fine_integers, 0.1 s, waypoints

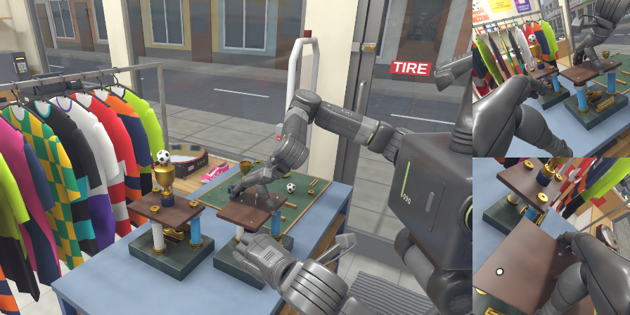R 489 -110 1091, -1 0 -100, 83 -56 -1, 96, tips 16 -24 117, 21 117 118, 4 117 119, -12 116 117, -28 108 100. L 476 175 1138, -10 -56 -82, -64 67 -38, 96, tips 15 12 123, 21 -106 124, 4 -106 125, -13 -107 122, -28 -104 102. Base. Camera 563 691 1606, -3 -91 -40, -100 3 0
48933,-11010,109052,-27754,-14641,103,9600,1575,-2383,11698,2061,11694,11760,413,11655,11909,-1244,11589,11684,-2841,10759,10015,47560,17493,113765,8938,-25992,7521,9600,1507,1198,12309,2108,-10566,12424,398,-10620,12530,-1254,-10690,12154,-2813,-10438,10222,0,0,0

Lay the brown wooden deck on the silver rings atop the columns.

49176,-10917,109101,-27839,-14481,84,9600,1168,-1071,12098,2019,9898,12361,490,10899,12047,-1193,10627,12030,-2847,10782,10000,47572,17530,113756,8992,-26039,7413,9600,1507,1198,12309,2108,-10566,12424,398,-10620,12530,-1253,-10689,12154,-2813,-10438,10222,16,42,-1
